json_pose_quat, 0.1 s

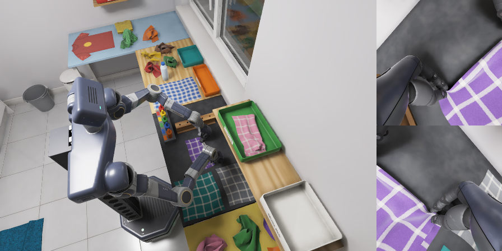R 559 -32 23, -27 1 -96, 94 21 -27, 0, tips 15 39 126, 25 52 126, 2 51 126, -10 43 56, -22 42 51. L 557 153 24, -28 0 -96, -95 14 27, 0, tips 14 -39 126, 23 -50 125, 7 -51 126, -10 -43 56, -22 -42 51. Base. Camera 294 -591 1338, 12 55 -82, 95 -30 -6
{"right": {"position": [0.559, -0.032, 0.023], "rotation": [0.110, -0.623, -0.770, 0.084], "gripper": 0.000, "thumb": [0.015, 0.039, 0.126], "index": [0.025, 0.052, 0.126], "middle": [0.002, 0.051, 0.126], "ring": [-0.010, 0.043, 0.056], "little": [-0.022, 0.042, 0.051]}, "left": {"position": [0.557, 0.153, 0.024], "rotation": [0.105, 0.650, -0.747, -0.093], "gripper": 0.000, "thumb": [0.014, -0.039, 0.126], "index": [0.023, -0.050, 0.125], "middle": [0.007, -0.051, 0.126], "ring": [-0.010, -0.043, 0.056], "little": [-0.022, -0.042, 0.051]}, "base": [0.000, 0.000, 0.000]}

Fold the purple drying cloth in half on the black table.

{"right": {"position": [0.560, -0.032, 0.023], "rotation": [0.103, -0.624, -0.771, 0.082], "thumb": [0.017, 0.063, 0.117], "index": [0.021, 0.041, 0.122], "middle": [0.005, 0.040, 0.120], "ring": [-0.010, 0.042, 0.056], "little": [-0.021, 0.041, 0.051]}, "left": {"position": [0.559, 0.153, 0.024], "rotation": [0.098, 0.651, -0.748, -0.087], "thumb": [0.017, -0.062, 0.117], "index": [0.021, -0.041, 0.121], "middle": [0.005, -0.041, 0.121], "ring": [-0.010, -0.043, 0.057], "little": [-0.021, -0.042, 0.051]}}
